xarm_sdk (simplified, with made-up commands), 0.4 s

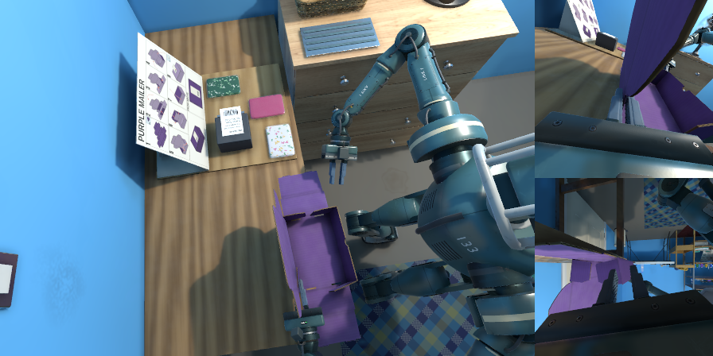R 308 -227 821, 22 88 -43, -97 14 -21, 23. L 501 83 835, -1 -99 -12, -99 -1 12, 7. Base. Camera 546 102 1822, -1 -35 -94, -99 15 -5
right.set_servo_cartesian([308.0, -227.0, 820.8, -153.9, 61.4, -75.0])
right.set_gripper_position(174)
left.set_servo_cartesian([501.1, 82.8, 834.9, 134.8, -80.4, -44.7])
left.set_gripper_position(52)
base.move(0.0, 0.0, 0.0)

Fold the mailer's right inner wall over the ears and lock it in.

right.set_servo_cartesian([312.7, -267.0, 758.4, -151.4, 54.8, -81.3])
left.set_servo_cartesian([501.3, 82.6, 833.2, 137.9, -80.2, -47.7])
left.set_gripper_position(43)
base.move(0.1, 0.0, 0.0)
